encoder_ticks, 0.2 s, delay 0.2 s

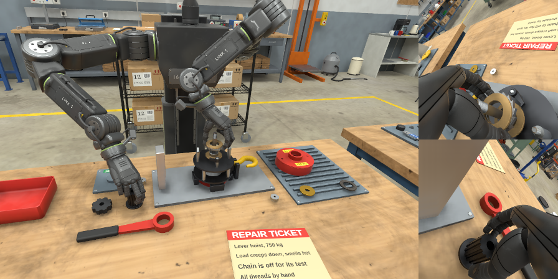R joints 89 62 -117 106 62 -29 30, 518 -246 36, 0 0 -100, 86 50 0, 48, tips 13 9 105, 20 70 105, 6 69 105, -8 34 55, -18 33 50. L joints 117 -2 -126 102 91 -81 148, 466 7 140, 0 -1 -100, -62 -79 0, 49, tips 12 0 105, 19 -63 105, 5 -62 105, -8 -36 47, -18 -35 43. Torso joints 705. Base. Camera 1068 -187 508, -84 24 -49, 25 97 4
3061,2755,716,3251,2751,1721,2385,48,13,9,105,20,70,105,6,69,105,-8,34,55,-18,33,50,3384,2021,612,3208,3087,1125,3736,49,12,0,105,19,-63,105,5,-62,105,-8,-36,47,-18,-35,43,705,0,0,2048

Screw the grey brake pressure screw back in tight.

3033,2743,718,3231,2723,1741,2404,37,13,12,105,20,68,105,6,68,105,-8,34,56,-18,33,51,3365,2020,607,3207,3068,1127,3749,34,14,-20,106,19,-53,103,5,-52,102,-8,-35,47,-18,-34,43,705,0,0,2048
